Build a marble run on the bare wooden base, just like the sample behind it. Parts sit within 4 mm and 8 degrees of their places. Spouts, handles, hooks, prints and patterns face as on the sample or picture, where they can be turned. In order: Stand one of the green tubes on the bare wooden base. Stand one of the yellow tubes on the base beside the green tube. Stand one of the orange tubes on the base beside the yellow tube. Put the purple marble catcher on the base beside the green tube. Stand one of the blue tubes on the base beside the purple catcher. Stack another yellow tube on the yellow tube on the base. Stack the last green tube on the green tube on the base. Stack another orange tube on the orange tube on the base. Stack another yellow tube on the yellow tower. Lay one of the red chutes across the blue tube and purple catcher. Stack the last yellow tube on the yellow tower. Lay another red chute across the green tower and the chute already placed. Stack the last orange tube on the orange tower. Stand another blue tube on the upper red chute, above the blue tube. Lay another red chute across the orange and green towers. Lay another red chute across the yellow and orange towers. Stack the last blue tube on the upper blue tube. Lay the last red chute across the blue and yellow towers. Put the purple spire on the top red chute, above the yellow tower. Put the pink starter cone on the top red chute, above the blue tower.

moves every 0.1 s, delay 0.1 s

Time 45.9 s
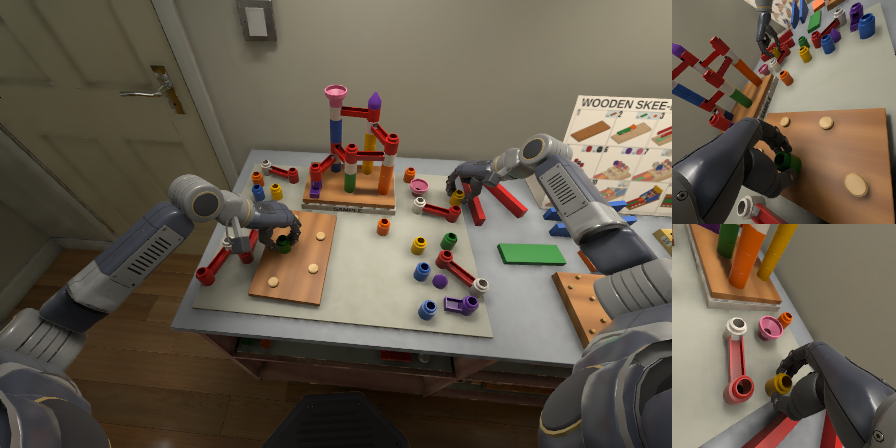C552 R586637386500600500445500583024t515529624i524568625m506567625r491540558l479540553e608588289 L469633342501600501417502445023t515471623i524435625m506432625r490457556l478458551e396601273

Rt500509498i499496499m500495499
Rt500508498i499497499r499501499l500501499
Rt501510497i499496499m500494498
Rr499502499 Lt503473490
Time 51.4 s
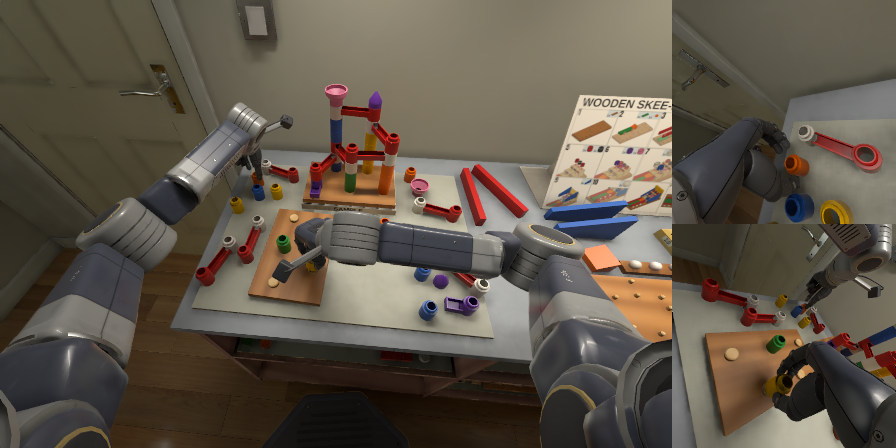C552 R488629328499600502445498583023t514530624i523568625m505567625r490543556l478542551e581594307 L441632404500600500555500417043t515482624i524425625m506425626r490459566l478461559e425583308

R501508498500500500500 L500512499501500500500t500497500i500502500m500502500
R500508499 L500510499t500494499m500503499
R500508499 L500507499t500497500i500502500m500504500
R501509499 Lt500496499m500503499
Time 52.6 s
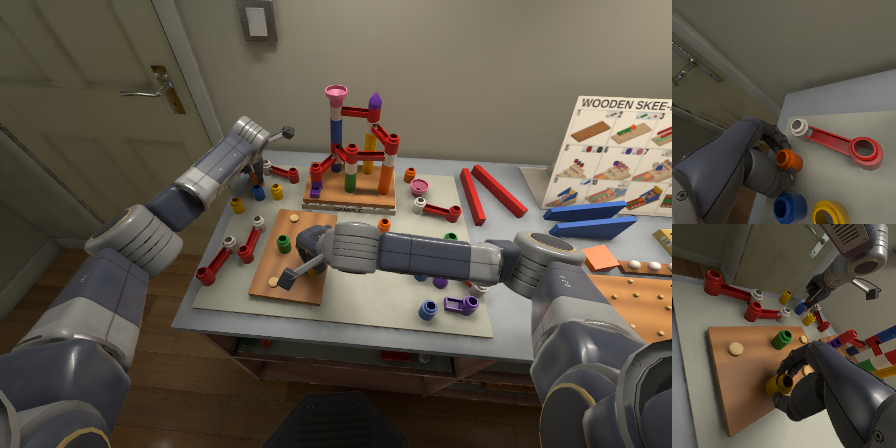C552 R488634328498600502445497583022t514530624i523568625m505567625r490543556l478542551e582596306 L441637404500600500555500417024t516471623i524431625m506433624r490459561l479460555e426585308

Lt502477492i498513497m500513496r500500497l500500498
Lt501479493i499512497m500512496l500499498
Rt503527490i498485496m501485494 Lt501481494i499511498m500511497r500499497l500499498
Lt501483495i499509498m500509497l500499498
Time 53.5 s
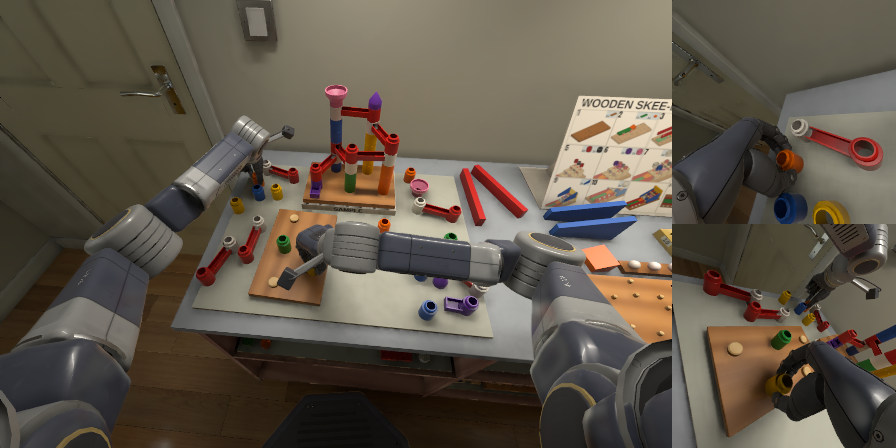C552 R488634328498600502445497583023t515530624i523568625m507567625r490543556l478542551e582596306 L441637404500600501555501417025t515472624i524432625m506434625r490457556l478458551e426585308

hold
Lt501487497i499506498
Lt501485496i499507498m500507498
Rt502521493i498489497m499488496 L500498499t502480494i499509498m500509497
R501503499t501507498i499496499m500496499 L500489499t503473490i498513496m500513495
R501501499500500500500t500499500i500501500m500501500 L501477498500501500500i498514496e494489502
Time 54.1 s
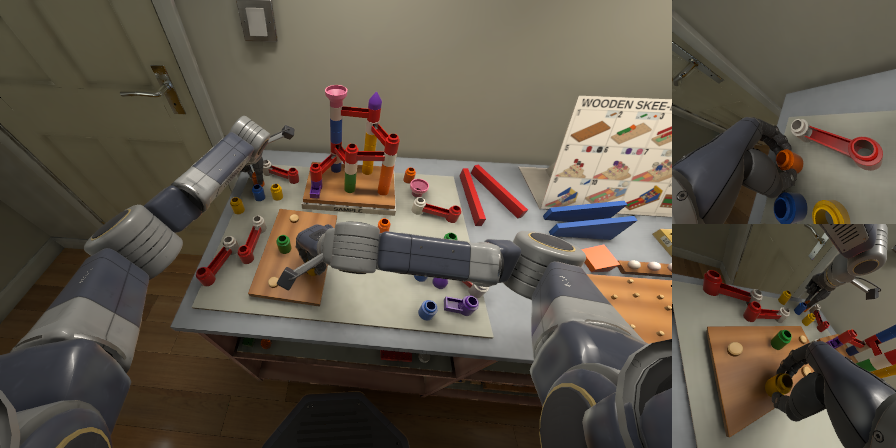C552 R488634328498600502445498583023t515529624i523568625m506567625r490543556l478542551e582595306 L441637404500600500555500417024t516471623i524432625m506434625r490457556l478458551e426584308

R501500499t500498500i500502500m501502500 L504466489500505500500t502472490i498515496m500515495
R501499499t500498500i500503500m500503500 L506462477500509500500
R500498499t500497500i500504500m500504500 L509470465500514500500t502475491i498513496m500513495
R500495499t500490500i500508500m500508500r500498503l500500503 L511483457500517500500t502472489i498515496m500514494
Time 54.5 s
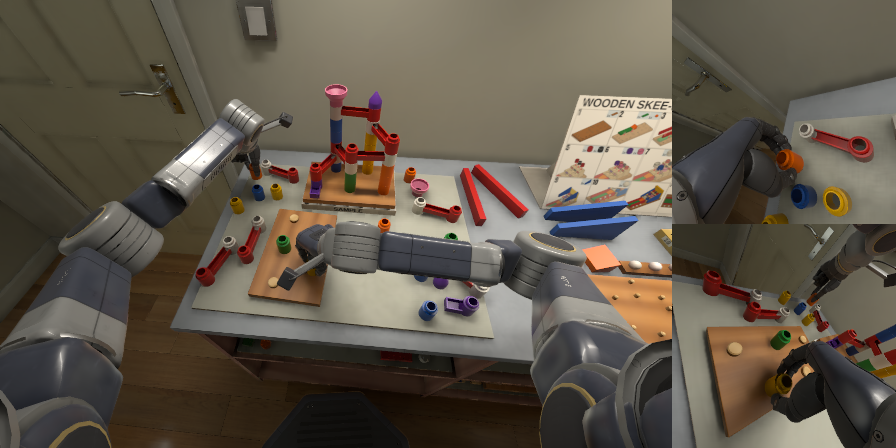C552 R488633328498600502445497583029t515526624i523571625m507570625r490543556l478542551e582595306 L443623397500600501547501412023t516471624i524432625m506434625r490457556l478458551e415583303

R500486498t500492500i500506500m500505500r500499503l500499503 L512493455499519500500e470513476
R502475498500501500500i500501500r500498506l501498506 L512499456499519500500e474512476
R511465497500503500500r500499503l500499503 L512501458499519500500e478513476
R521461494500504500500l500500503 L512501460499519499500e481512477
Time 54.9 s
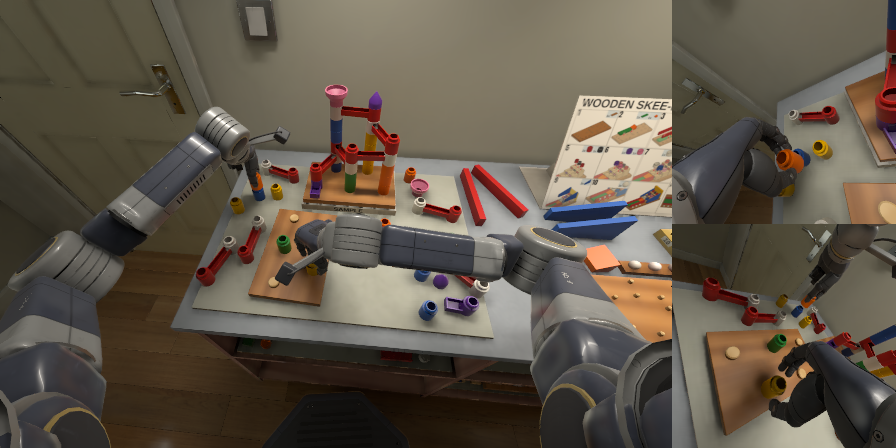C552 R489626328498600502446498584043t515518624i523576625m507576625r490541561l478540556e582591308 L448620379499600501521501402023t516471624i524432625m506434625r490457556l478458551e404589292

R536472490500506499500r500500502l500500502 L512501461499519499500
R548487487500508499500 L512501462500519500500
R554499485499510500500r500500502e542505467 L512501462500519500500
R554505485499510500500r500500502l501500501e544507459 L511500462500519500500
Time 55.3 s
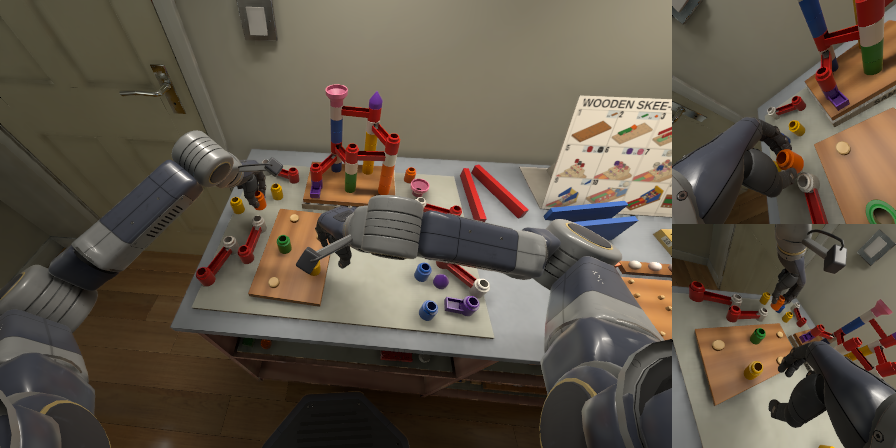C552 R506615324499600502455497589042t515518624i523575625m507576625r490541563l478540558e596590300 L453621362500600501493501400023t516471624i524432625m506434625r490457556l478458551e397594281

R554508485499510499500e542507452 L511500461499519500500
R553509485499511499500r500500502e539505446 L511501461499518500500
R553508486500512499500r500499501l500499501e536503438 L511501461499518500500
R553508486500511499500e531500430 L511501459500519500500
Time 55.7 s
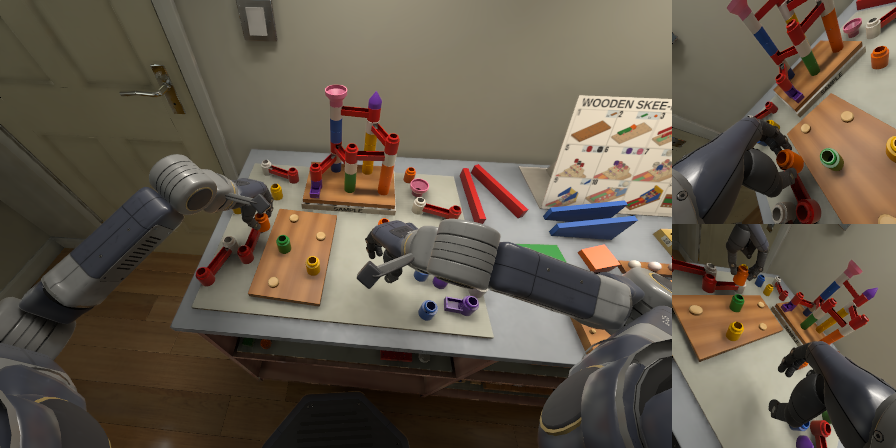C552 R529619318499600501470498595042t515518624i523575625m507576625r490541566l479540559e614593276 L458621346500600501465501406023t516471624i524432625m506434625r490457556l478458551e392597272

R553508485499511499500e525496424 L512502457500518500500
R553508485499511499500e517492419 L512503457499517500500
R552508486499510500500 L510503462499514500500
R549508487499509500500 L508505469499511499500
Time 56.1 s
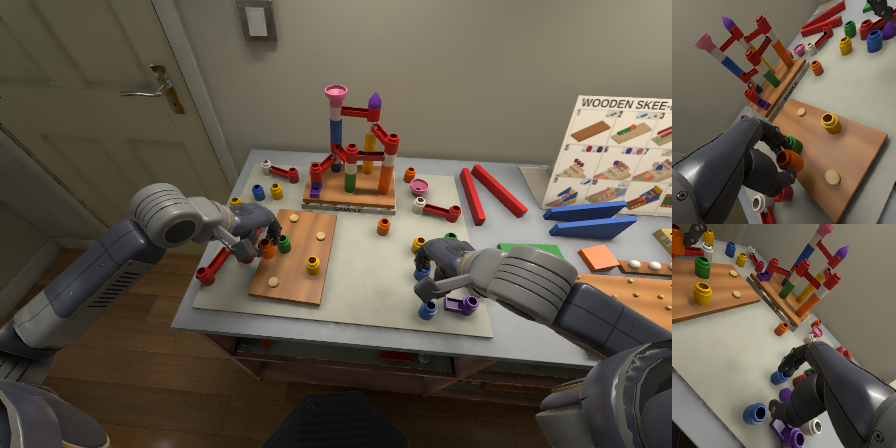C552 R552623313500600501485499599042t515518624i523575625m507576625r490540566l479539560e622590241 L463622328500600501442500419023t516471624i524432625m506434625r490457556l478458551e390600262

R537507491500506499500e497482446 L505505480499507499500
R525506494500504499500e508456474 L502504491500503500500
R519506496500503500500e515430492 L501504496500502500500
R515506496500503500500e511437498 L501503497
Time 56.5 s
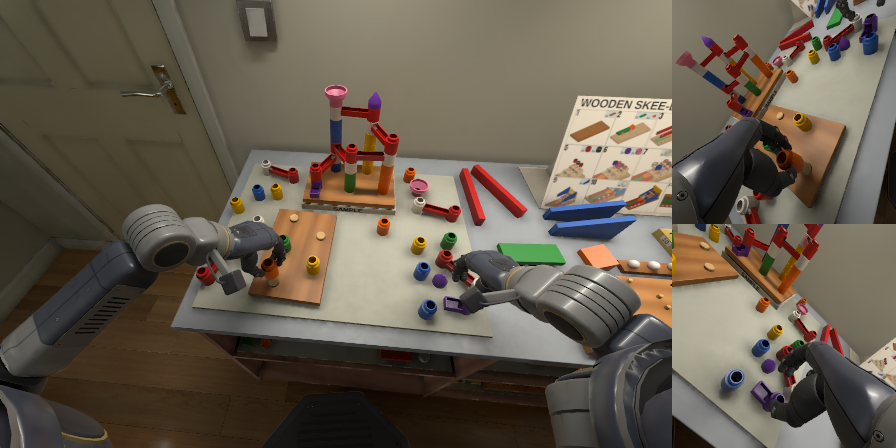C551 R567626310501600500494500600042t515518624i523575625m507576625r490540566l479539560e624571226 L466624321500600501435501424023t516471624i524432625m506434625r490457556l478458551e390602259

R511506496e504459499 L500501497
R506505497500501500500e501477501 Le498496500
R503503498e501488504
Re502492503
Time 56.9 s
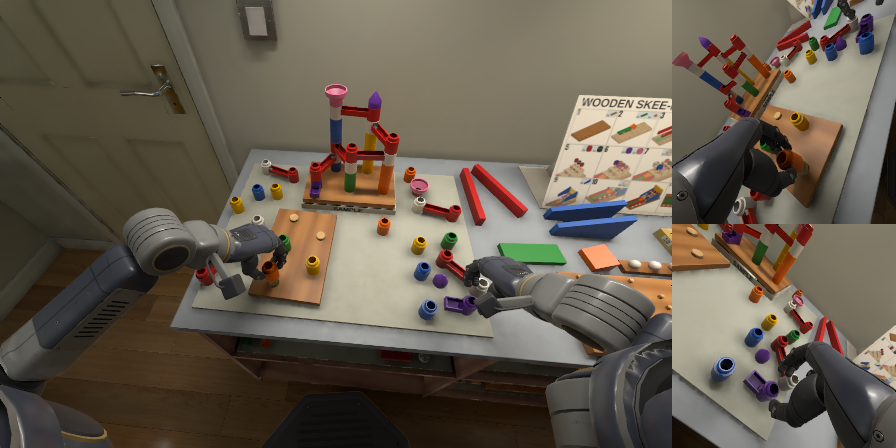C552 R571628308500600500496500600042t515518624i523575625m507576625r490540566l479539560e626559226 L466625320501600500434501425023t516471624i524432625m506434625r490457556l478458551e389601258

R500500499
hold
Lt501473489i498515495
hold
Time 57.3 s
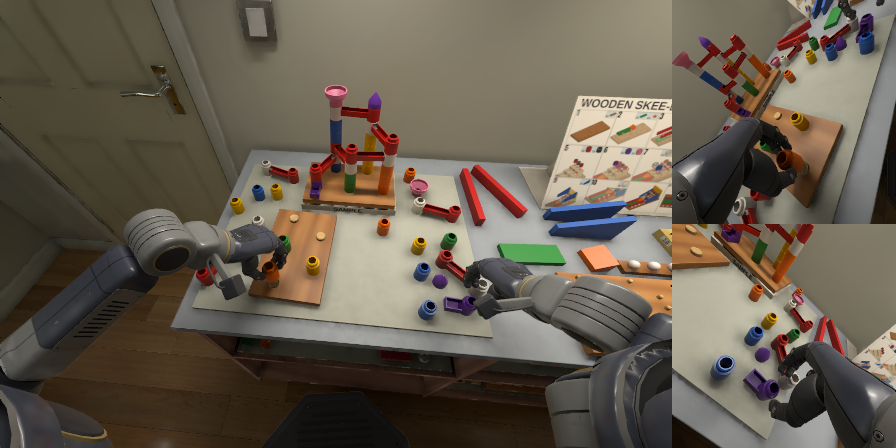C552 R571629308500600500496500600042t515518624i523575625m507576625r490540566l479539560e626558227 L466625320501600500434501425023t516471624i524432625m506434625r490457556l478458551e389602258

L500500499
hold
hold
hold
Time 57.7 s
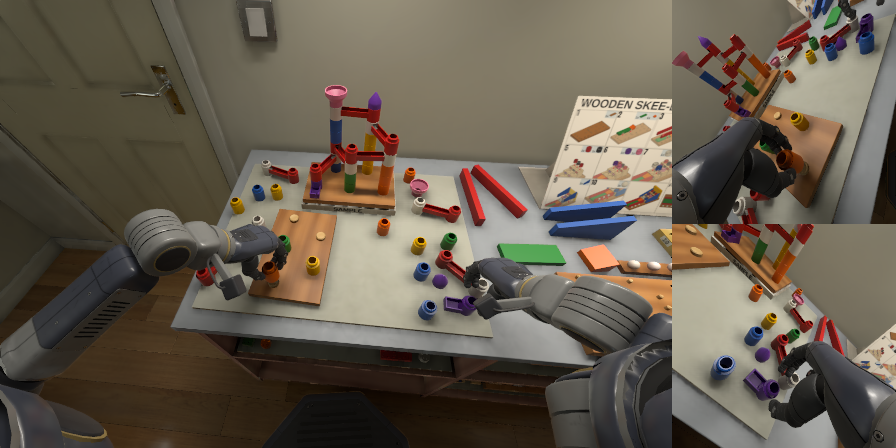C552 R571629308500600500496500600042t515518624i523575625m507576625r490540566l479539560e626558227 L466625320501600500434501425023t515471624i524433625m506434625r490457556l478458551e389602258

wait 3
L499499499
hold
hold
L499500499
R499503499 L499505499501500500500
R499506499e502501503 L498509499502500500500
R499509499e502501506 L498511498502501500500
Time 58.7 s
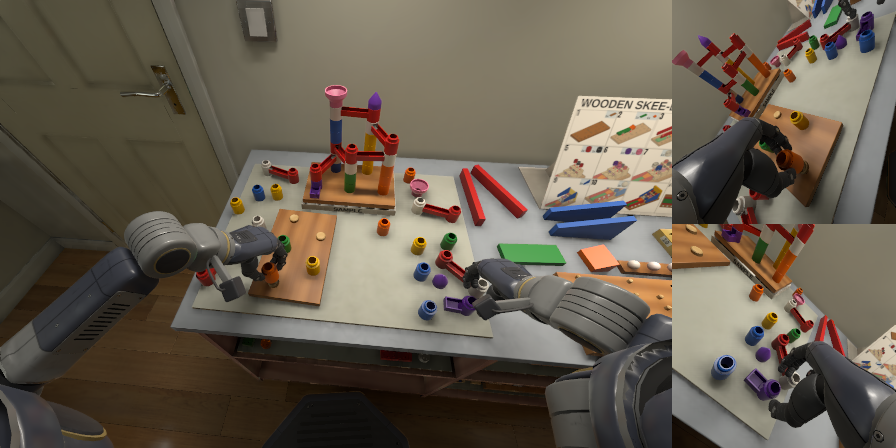C552 R571630308500600500496500600042t515518624i523575625m507576625r490540566l479539560e626558227 L465627320501600502434501425023t515471624i524433625m506434625r490457556l478458551e389603255

R500512499e502503506 L499511498
R500513500e501506505 L500510499501500500500e501503495
R500513499t500502500i500498500m500498500e501506504 L500508500e503503494
R499510499t501506500m500497500l500500499e501503504 L499507499e503504494
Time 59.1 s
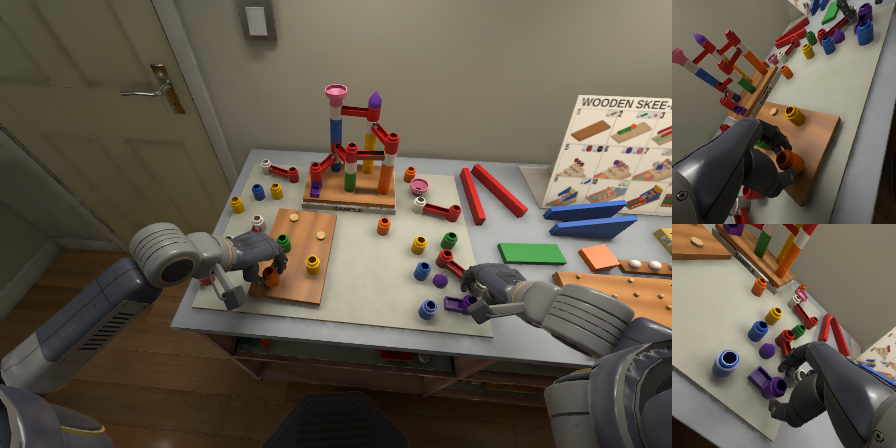C552 R571635308500600500496500600042t515518624i523575625m507575625r490540566l479539560e626560229 L465631320500600503434503425023t515471624i524433625m506434625r490457556l478458551e390605252

R500507499t500502500l501500500e501500505 L499508498t503472490
Ri500501500m499500500 L499510499
Rt500508499i500495500m499495499r500500499l500501499 L498509500499500501500
Rt500502500i500498500m500498500r500500501l500501500
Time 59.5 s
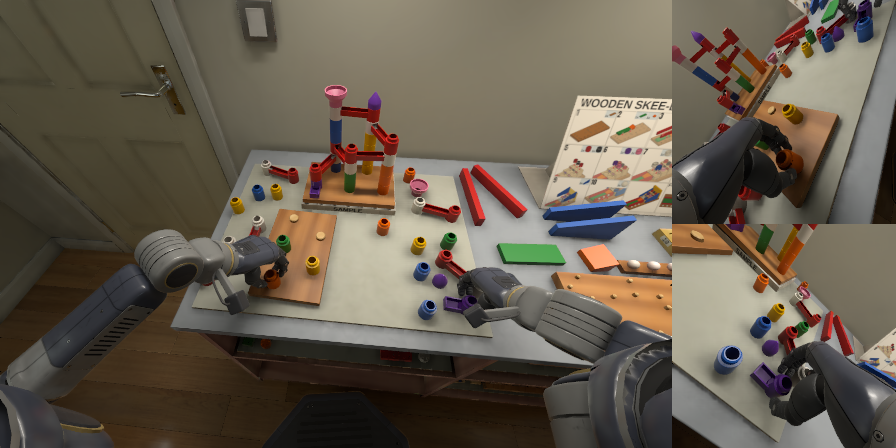C551 R571638309500600500496500600035t515522624i523573625m506572625r490540566l479539559e626560231 L465634321501600503434503425023t515471624i524433625m506434625r490457556l478458551e390606251

Rt500502501i500496501m500496501
Rt500502500i500499500m500499500r500501500
Rt501515497i499493499m500493498r500500497l500500498
Rt500503500i500497500m500498500r500500499l500499500
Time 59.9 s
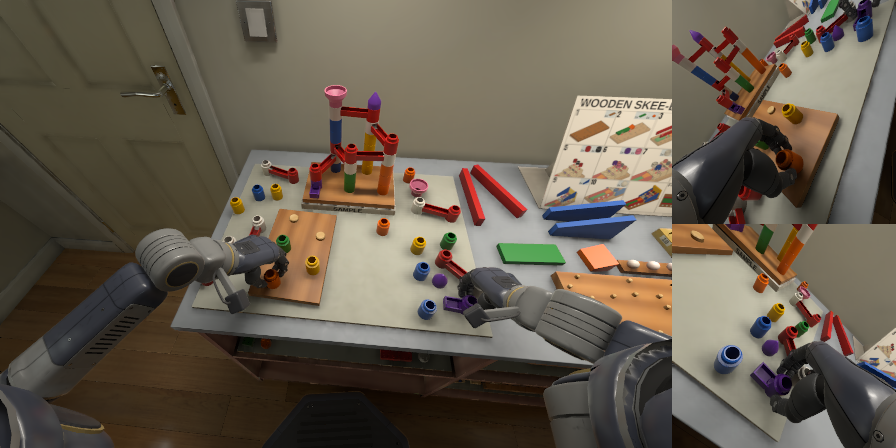C551 R571638309500600500496500600026t515527624i523569625m506568624r490540565l479540559e626561231 L465634321501600503434503425023t515471624i524433625m506434625r490457556l478458551e390606252

Rt501511497i499492498m500494498r500500499l500500499
Rt502521493i499486496m500489496r500500497l500500498
Rt502524492m500489496l501500497
Rt502522493r500500497l501501498
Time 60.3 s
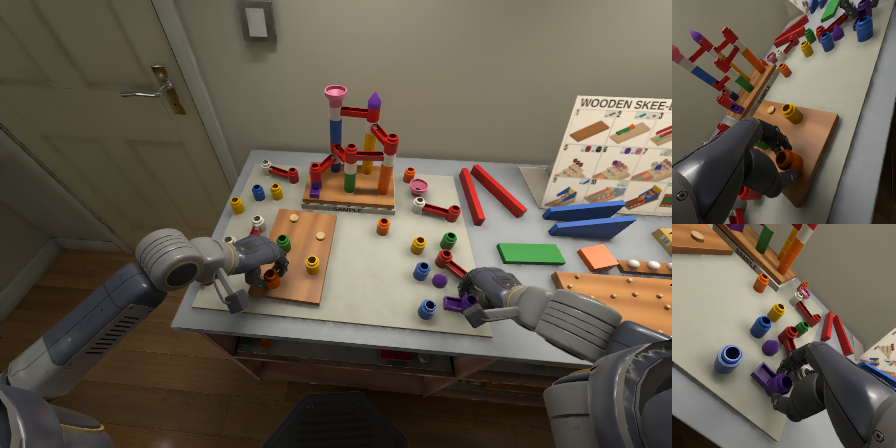C551 R571637309500600500496500600023t515528624i524567625m506566624r490540562l479539557e626560231 L465634321501600503434503425023t515471624i524433625m506434625r490457556l478458551e390606252

Rt501514496i498491498m500493498r500500497l501501498
Rt501511497i498492499m500495499l500500498
Rt501510498i499493499r500500497l500500498
Rt501509498i499494499m500496499r500501497l500500498
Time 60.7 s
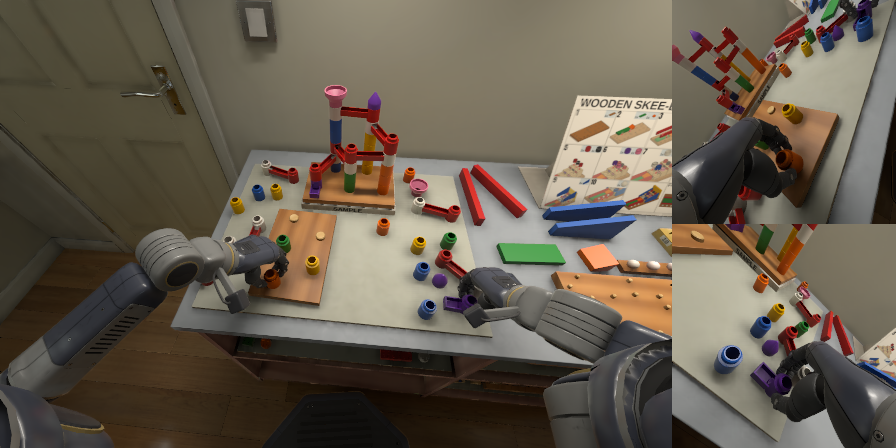C551 R571637309500600500496500600024t515528624i524567626m506567625r490540559l479540554e626560231 L465634321501600503434503425023t515471624i524433625m506434625r490457556l478458551e390606252

Rt501507498i499495498m500497499l500501498
R498500501t501506499i499496499l500501498
Rt501505499m500498499r499501499
Rt501507498r499502499
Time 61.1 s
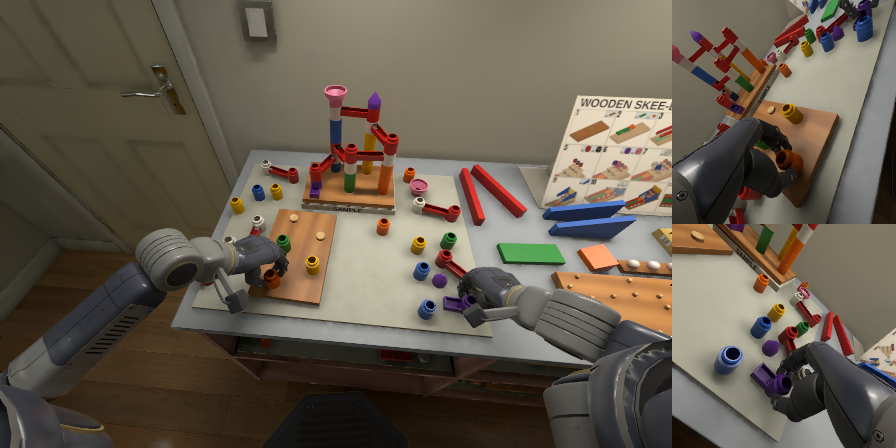C551 R571638309500600500496500600025t515526624i524567625m506566625r490541557l478541552e626561232 L465634321501600503434503425023t515471624i524433625m506434625r490457556l478458551e390606252

R499499500
hold
R499498500t501510498i499494498m500496499 Lt503479493i498511497m500511496
R498488500t501517496i499491498m500493498e502479506 L498504499t501493498i499504499m500504499
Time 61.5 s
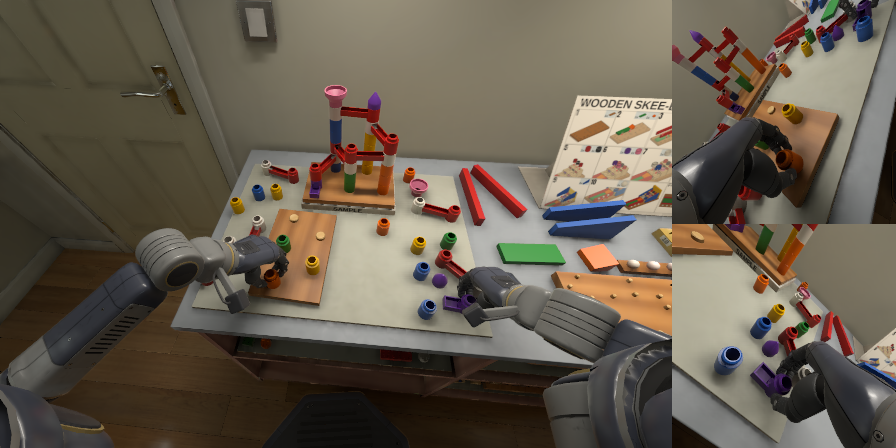C551 R571637309500600500496500600025t516527624i524567625m506566625r490543556l478541551e626561232 L465634321501600503434503425023t515471624i524433625m506434625r490457556l478458551e390606252

R495477502t502520494i499489497m499491497e502464515 L499500499500500501500t500501500i500499500m500499500
R483472510t502521494i499488497m499491497e504473532 L499500499t500502500i500498500m500498500
R469473518m500490497e505492553 L499499499t500503500i500497500m500497500
R459482524l500501499 L500498499t500504500i500496500m500496500
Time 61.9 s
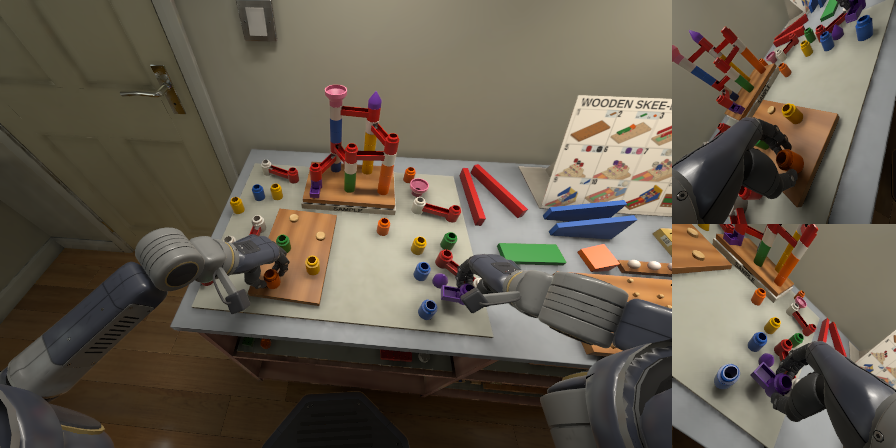C552 R564626313500600500496500600023t516528624i524567625m506566625r490543556l478541551e628550245 L465633320500600503434502425028t516474624i525430625m506431625r490457556l478458551e391606252

R455491527 L500496499t500506500i500495500m500495500r500501502l500501501
R453496528500499500500 L499487500t500507500i499495500m500494500r500502506l501502505
R452497527 L495478503i499498500r500502504l500501503
R452498526501499500500 L485473512r500503504l501502505
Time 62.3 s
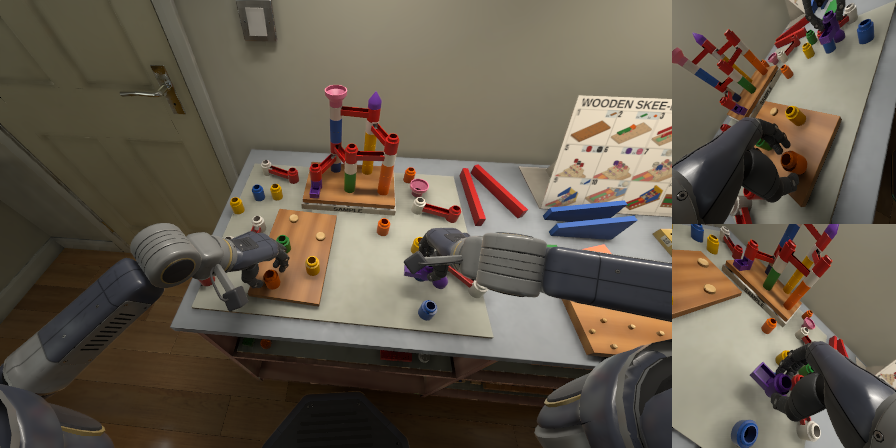C552 R544624325500600500496501600023t516528624i525567625m507566625r490543556l478542551e621560280 L464628321500600503434502425041t515481624i524424625m506425625r490459560l478460554e389603254

R452498527 L474472521t500501501r500502504l500501504
R452498528e458507554 L468474527499500499500
R452498527500499500500e457504546 L465478530
R452498527500498500500e456502539 L464480532499500500500r500500502l501500501
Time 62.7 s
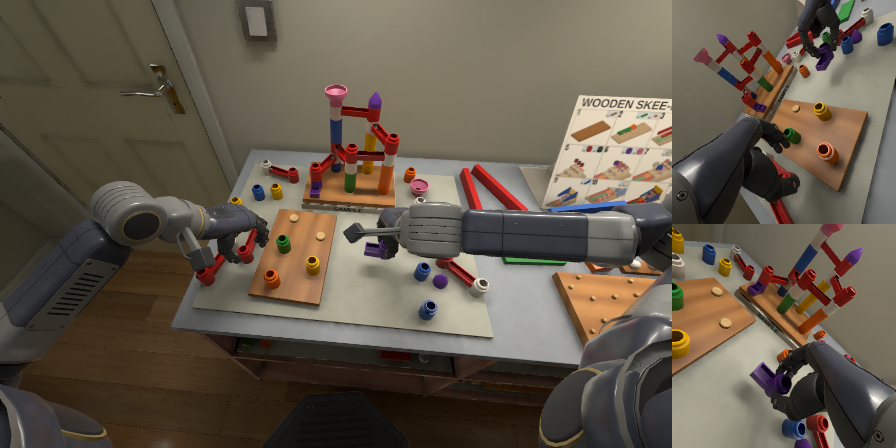C552 R523623336501600499495501600023t516528624i525567625m507566625r490543556l478542551e603564303 L451617332500600502434502425042t515482624i524425625m506424625r490461564l478461558e385595258

R453498527e455502533 L463481532l501500501
R453498527501499501500t502524492i497487496m499489495e454501528 L463481531
R453498528t503527490i497485495m499488494e456502523 L464481531500500501500r500499501
R454498528t503529489i497484495m499486494e455502519 L466482530
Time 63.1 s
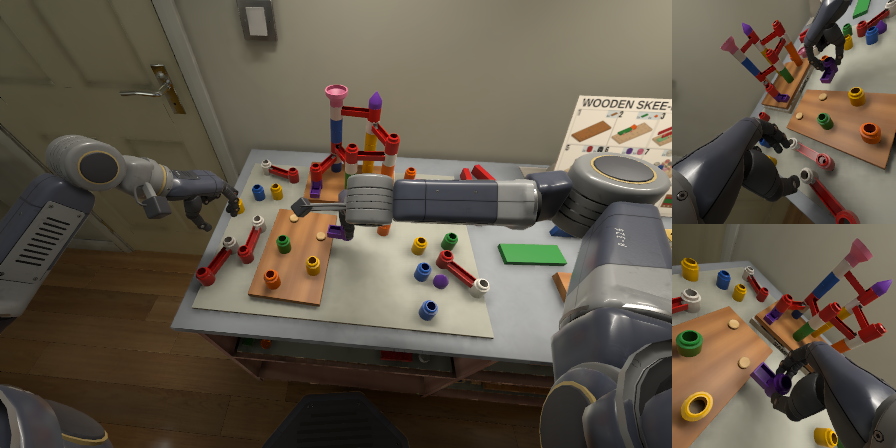C552 R502623349500600499493501600023t516528624i524567625m506565624r490543556l478542551e583564316 L435609346500600501433501425042t515482625i524425625m506424625r490460566l479461559e383587264

R454498527501499500500e453500516 L468484529499500500500
R455499526m500487495e454501512 L472488524
R458499525e456502508 L478492519
R465500521501499501500e464503504 L486497512
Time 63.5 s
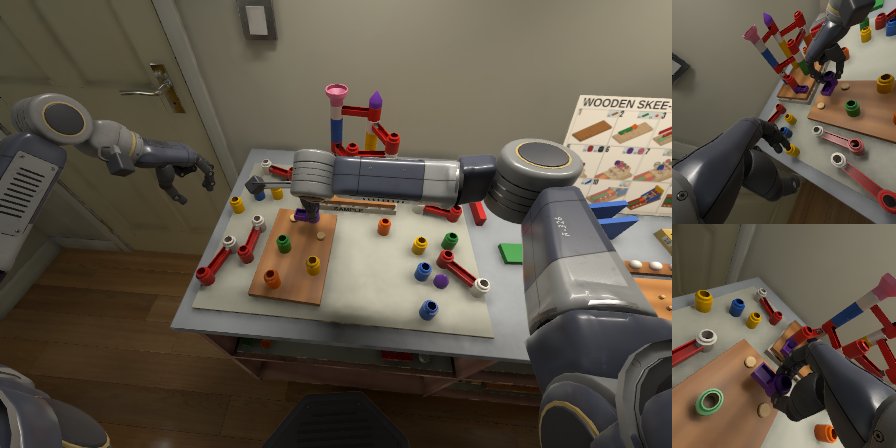C552 R482622360501600499492501600023t516528624i524567625m506565625r490543556l478542551e562565321 L423603357500600499433500426042t515482625i524425625m506424625r490460566l479461559e384580270

R473502517e470503502 L492501507
R483504511
R491505506 L500500500
R497503502t502526490i498485495m500488495r500501499
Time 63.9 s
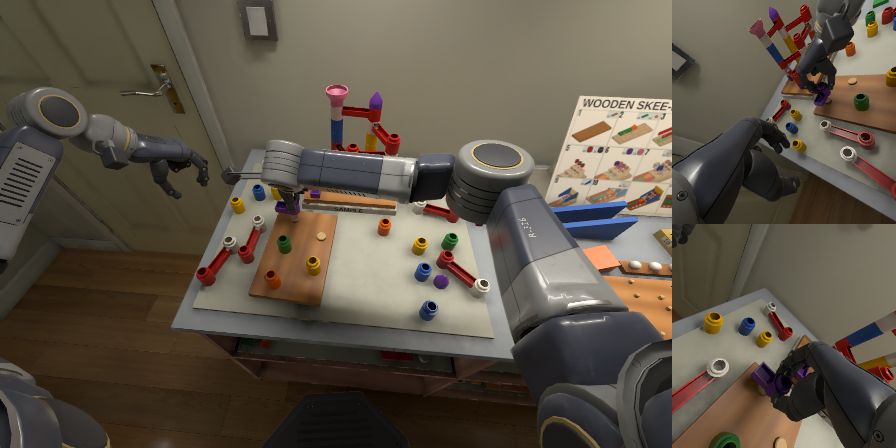C552 R473624366500600500492500600023t516528624i524567625m506565625r490543556l478542551e553566321 L420604359500600500433500425042t515482625i524425625m506424625r490460566l479461559e384580271

R500501500t501520494i498488497m500491497
R501500499 L501500499
hold
hold
hold
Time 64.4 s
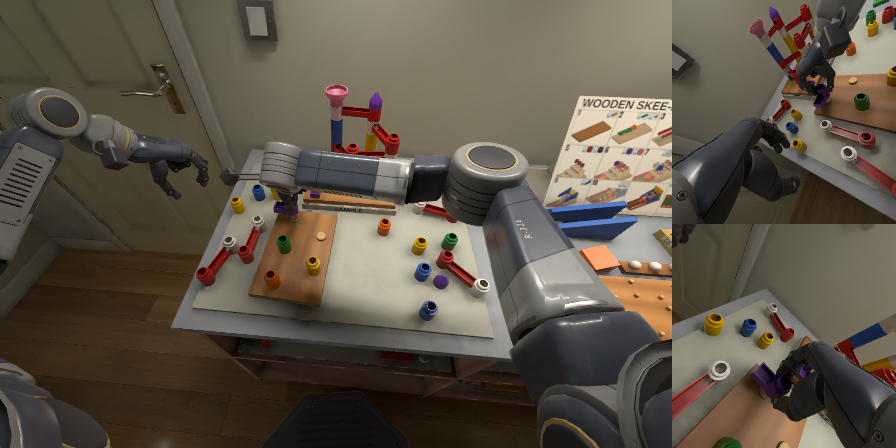C552 R473625366500600500492500600023t515528624i523567626m506565625r490544556l478542550e552566321 L420604359500600500433500425042t515482625i524425625m506424625r490460566l479461559e384580271

hold
hold
R503499498 L502498499
L503498499
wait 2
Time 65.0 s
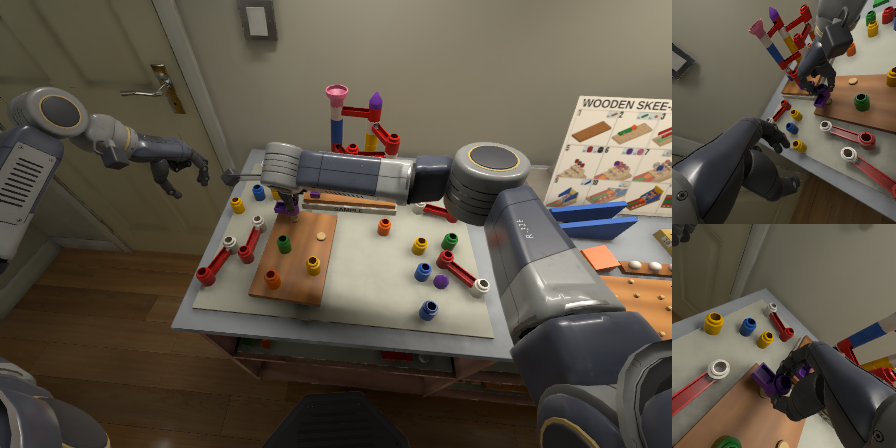C552 R473625366500600500492500600023t515528624i523567626m506565625r490544556l478542550e553566321 L420604359500600500433500425042t515482625i524425625m506424625r490460566l479461559e384580271

hold
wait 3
R501504499500499501500
R501508498501498502500
R502511498501498502500
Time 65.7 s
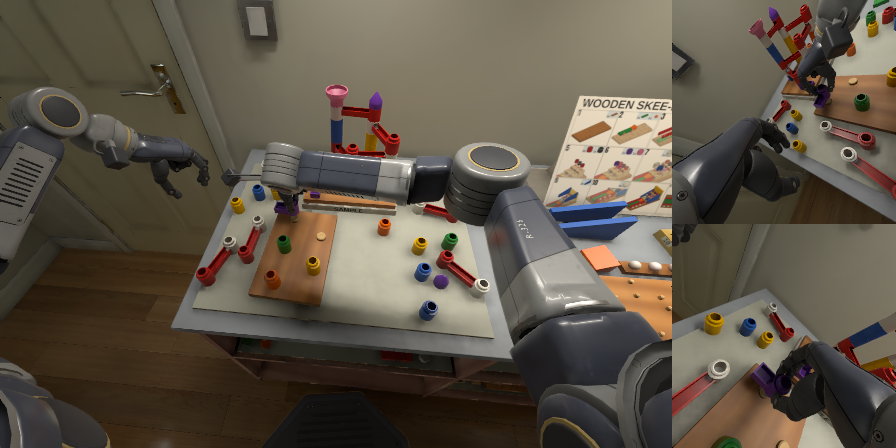C552 R473626366499600500491500600023t515528624i523567626m506565625r490544556l478542550e554568321 L420604359500600500433500425042t515482625i524425625m506424625r490460566l479461559e384580271

R502511499501499502500
R501510499
R500508499
R501507498
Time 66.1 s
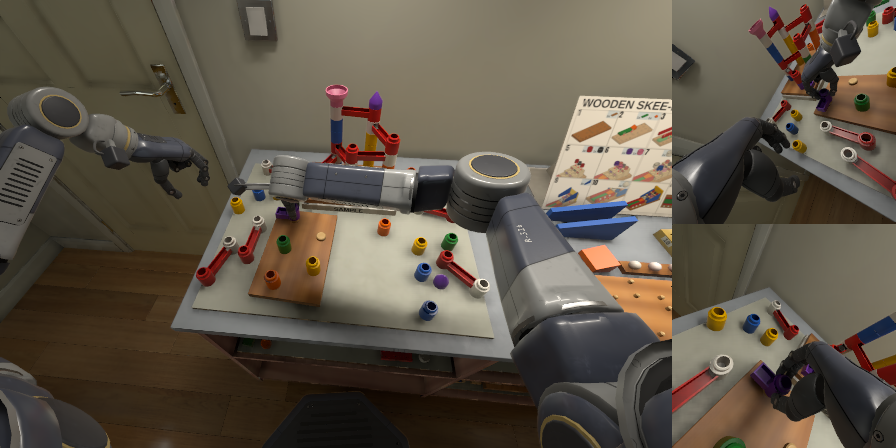C552 R473631366497600501489498599023t515528624i523567626m506565625r490544556l478542550e555571321 L420604359500600500433500425042t515482625i524425625m506424625r490460566l479461559e384580271

R502508498499500500500
R502509498e498501500
R502509498
R502508498t502524492i498487496m500489496
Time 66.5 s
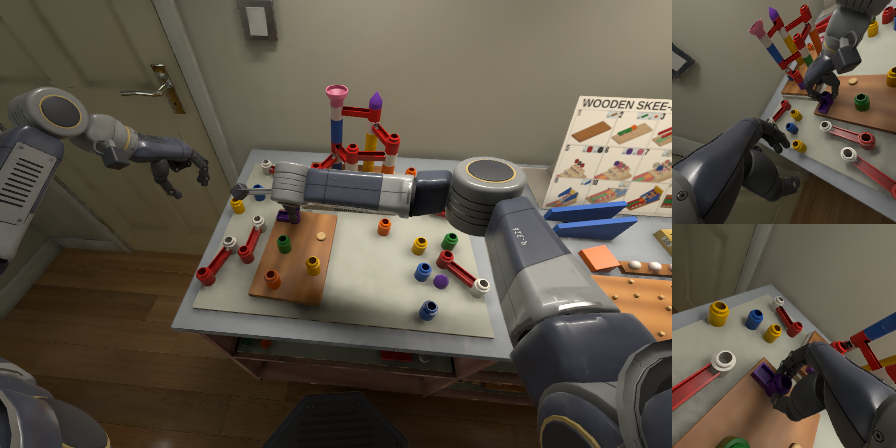C552 R473634366497600501489499599023t516528624i523567626m506565625r490544556l478542550e555571321 L420604359500600500433500425042t515482625i524425625m506424625r490460566l479461559e384580272

Rt502527490i498485495m500488495
R502508498499500499500t503529489i498484495m499487495
hold
R502507498
hold
Rt502522493i498488497m500490497
R502503498t500508498i499496499m500497499
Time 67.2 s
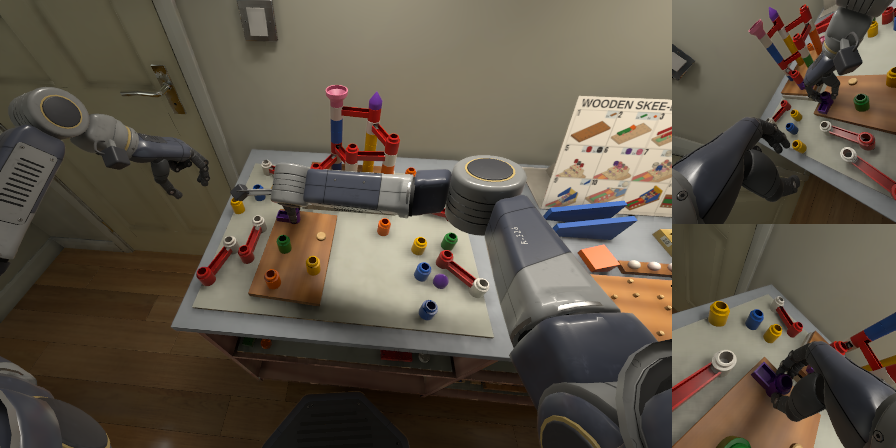C552 R473634366497600501489498599022t516528624i524567625m505565624r490544556l478542550e554571321 L420604359500600500433500425042t515482625i524425625m506424625r490460566l479461559e384580272

R501500499500500500500t500499500i500501500m500501500
R501500499t500498500i500502500m500502500
R501499499t500497500i500503500m500503500
R502498499t500497500i500504500m500504500
